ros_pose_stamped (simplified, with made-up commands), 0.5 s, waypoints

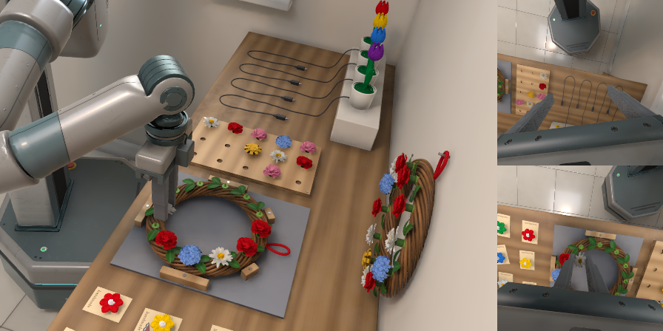R 316 -586 91, 0 0 -100, 34 94 0, 27. L 441 -10 313, 0 0 -100, 0 100 0, 128. Camera 346 -1194 728, 14 75 -65, 99 -8 12
right_pose: {position: {x: 0.3162, y: -0.5860, z: 0.0908}, orientation: {x: -0.174, y: -0.985, z: 0.002, w: 0.000}}
right_gripper: {position: 0.0265}
left_pose: {position: {x: 0.4414, y: -0.0105, z: 0.3126}, orientation: {x: 0.000, y: -1.000, z: -0.001, w: 0.001}}
left_gripper: {position: 0.1280}

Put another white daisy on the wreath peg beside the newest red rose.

right_pose: {position: {x: 0.2982, y: -0.5797, z: 0.0620}, orientation: {x: -0.174, y: -0.985, z: 0.003, w: 0.000}}
right_gripper: {position: 0.0237}
left_pose: {position: {x: 0.4410, y: -0.0104, z: 0.3128}, orientation: {x: 0.000, y: -1.000, z: -0.001, w: 0.001}}
